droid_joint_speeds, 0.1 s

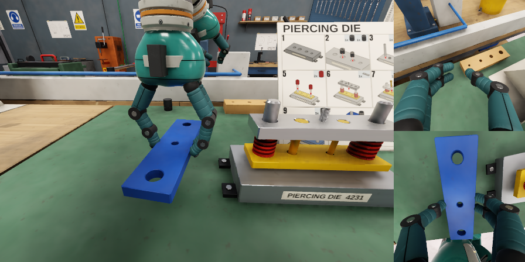R joints 120 -7 -88 65 -73 75 -32, 304 253 926, -1 0 -100, 57 -82 0, 50, tips 0 -33 145, 12 34 146, -12 34 146. L joints 88 92 -80 112 -129 56 -15, 583 418 1032, 71 21 -67, 29 -96 0, 21, tips 0 20 146, 12 -18 146, -12 -18 147. Torso joints 471. Base. Head 46 26. Camera 172 66 1053, 63 65 -44, 72 -70 0

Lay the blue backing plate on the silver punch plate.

[0.29, 0.40, 0.18, 0.20, 0.29, 0.26, 0.98, 0.72, 0.000, 0.000, 0.000, 0.000, 0.000, 0.000, 0.000, 0.000, 0.000, 0.00, 0.01, 0.00, 0.01, 0.00, 0.01, 0.00, 0.83, 0.000, 0.000, 0.000, 0.000, 0.000, 0.000, 0.000, 0.000, 0.000, -0.001, 0.000, 0.000, 0.00, 0.00, 0.00]
